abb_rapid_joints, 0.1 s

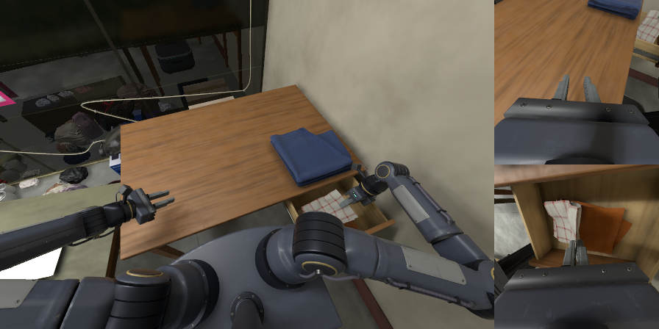R joints 124 73 90 110 -76 86 -20, 172 -478 786, -3 33 -95, 10 -94 -33, 3. L joints 64 36 36 129 44 26 -144, 374 181 872, 36 -75 -56, -90 -43 0, 28. Torso joints 503. Base. Head -17 57. Camera 37 -21 1503, 52 -16 -84, -30 -96 0
T_ROB_R: MoveAbsJ [124.2,73.5,90.3,110.3,-75.8,86.1,-20.3], vmax, fine, tool0;
T_ROB_R: g_MoveTo 3.1;
T_ROB_L: MoveAbsJ [64.3,36.5,36.0,128.9,44.2,26.3,-143.9], vmax, fine, tool0;
T_ROB_L: g_MoveTo 28.0;
Set_torso [502.5];
Set_base [0.0,0.0,0.0];
Set_head [-17.2,57.3];

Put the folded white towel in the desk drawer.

T_ROB_R: MoveAbsJ [124.1,74.6,88.7,108.3,-79.1,84.6,-20.6], vmax, fine, tool0;
T_ROB_R: g_MoveTo 0.0;
Set_base [-0.1,0.0,0.0];
